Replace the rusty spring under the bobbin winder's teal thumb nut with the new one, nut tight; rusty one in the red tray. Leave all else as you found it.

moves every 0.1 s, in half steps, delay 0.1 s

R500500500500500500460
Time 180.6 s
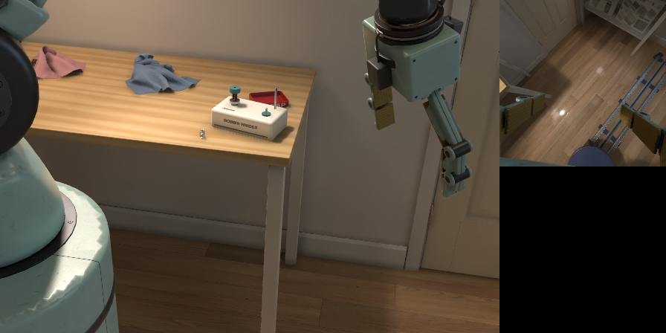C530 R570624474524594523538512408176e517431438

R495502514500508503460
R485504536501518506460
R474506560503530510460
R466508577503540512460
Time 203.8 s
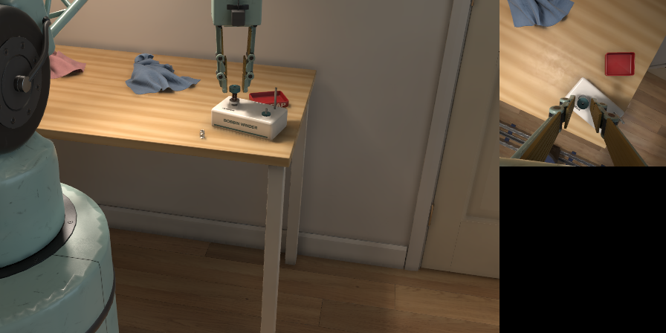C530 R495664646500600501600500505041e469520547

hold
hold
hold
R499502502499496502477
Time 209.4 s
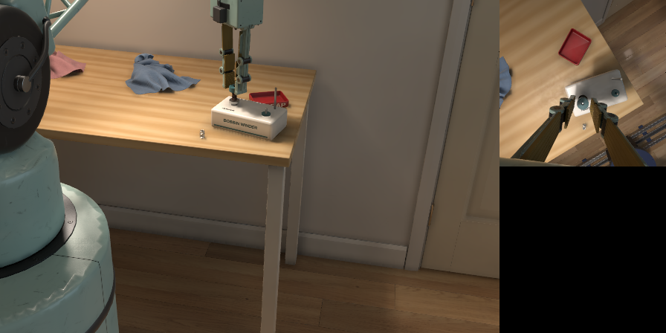C530 R495664647500600500555501417041e470520547

R498500499498580499500
R498500499498578499500
R500500500500578500500
R500500500500580500500
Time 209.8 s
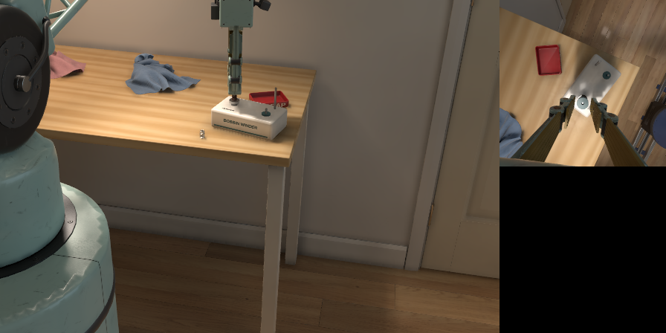C530 R494664647500600500498500400041e469520547

R500500500500580500500
R500500500500578500500
R500498500500578500500
R500500500500580500500
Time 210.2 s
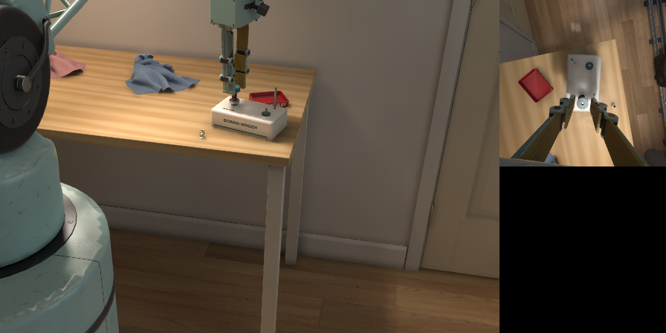C530 R495664646500600500442500418041e469520547

R500502500500580500500
R500500500500580500500
R500500500500580500500
R500500500500578500500
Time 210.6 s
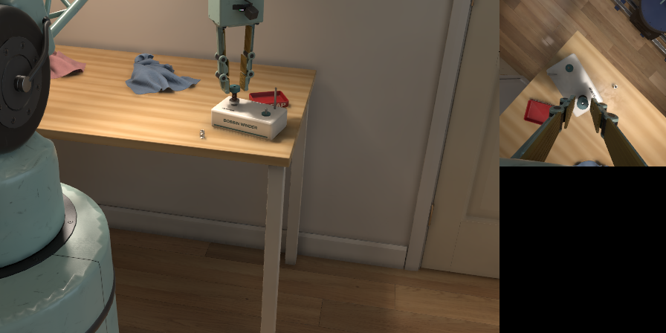C530 R495664647500600500406500466041e469520547

R500500500500578500500
R500500500500580500500
R500500500500580500500
R500500500500580500500
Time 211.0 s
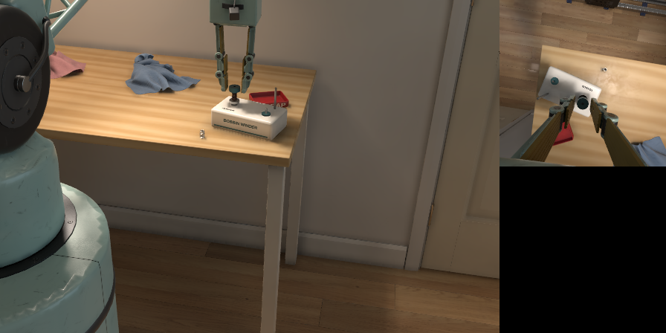C530 R495664646500600500403500525041e469520547

R500500500500578500500
R500500500500578500500
R500500500500578500500
R500500500502580501500
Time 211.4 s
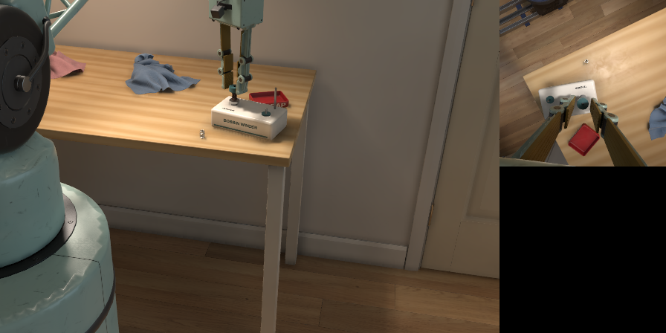C530 R495664646500600500434500575041e469520547

R500500500502580501500
R500500500500580500500
R500500500500578500500
R500500500500578500500
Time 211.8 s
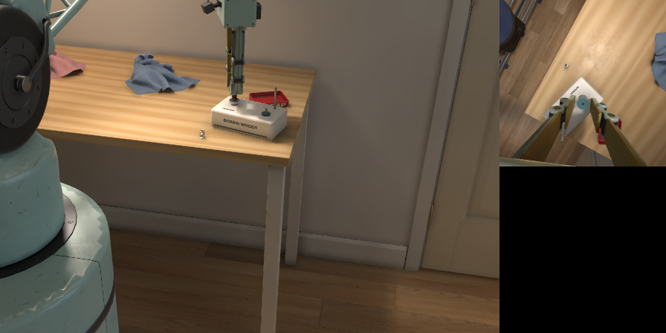C530 R495664647500600500488500599041e469520547

R500500500500580500500
R500500500500580500500
R500500500500578500500
R500500500500578500500
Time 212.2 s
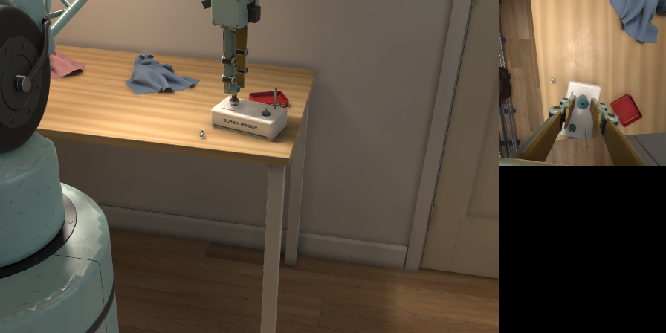C530 R495664646500600500546500589041e469520547

R500500500499580502500
R500500500500580500500
R500500500500580500500
R497500500500578500500
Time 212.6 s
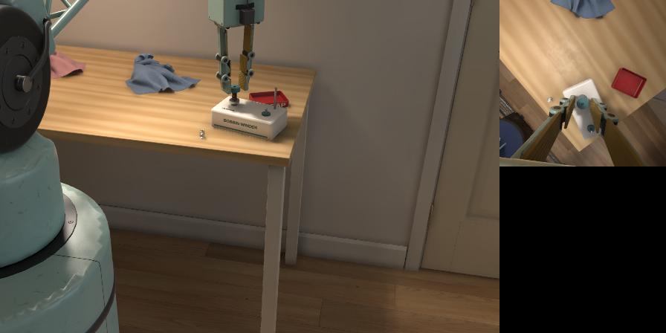C530 R495664646500600500588500547041e469520547

R500502500500578500500
R500500500500570500500
R500498500500540500500
hold
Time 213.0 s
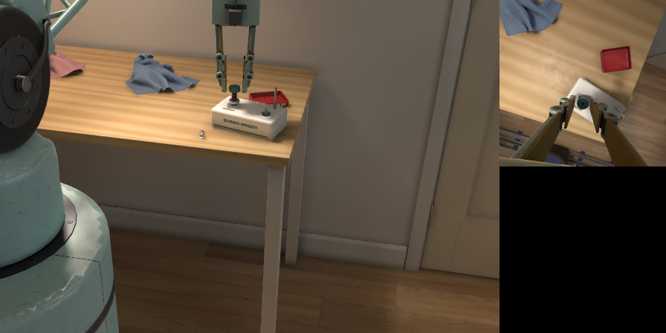C530 R495664647500600500600500496041e469520547

hold
hold
R500500500500496500477
R500500500500490500500
R500500500500472500500
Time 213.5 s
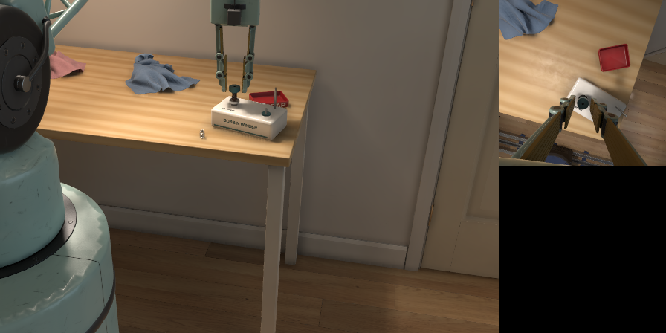C530 R495664647500600500600500495041e469520547

R500500500500454500500
R500500500500438500500
R500500500500426500500
R500500500500420500500
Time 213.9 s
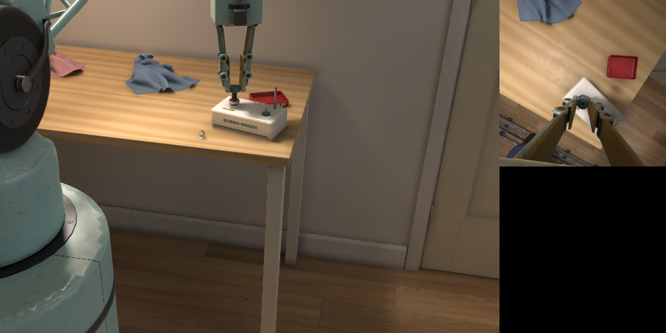C530 R495664647500600500596500527028e469521547

R500500500500420500500
R500500500500420500500
R500500500500420500500
R500500500500422500500
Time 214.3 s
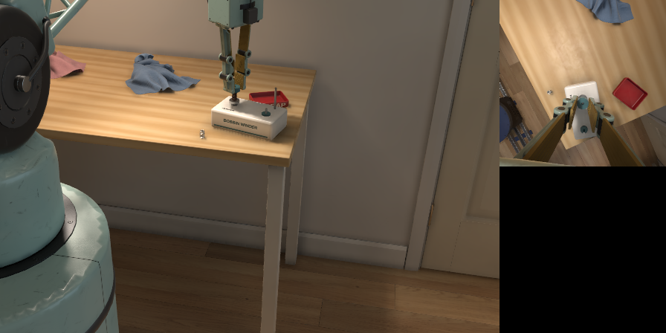C530 R495664647500600500564500576028e469520547

R500500500500422500500
R500500500500420500500
R500500500500420500500
R500500500500420500500
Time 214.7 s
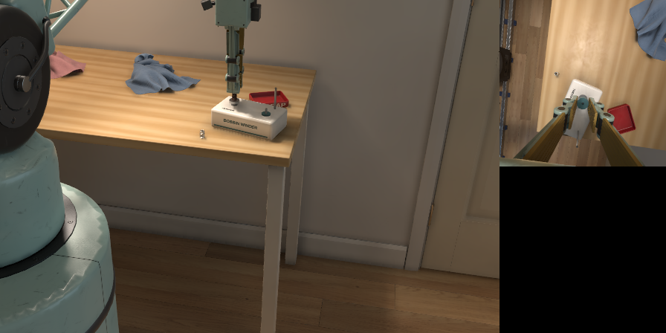C530 R495664647500600500510500599028e469520547

R498500499500420500500
R498500499500420500500
R500500500500420500500
R500500500500420500500
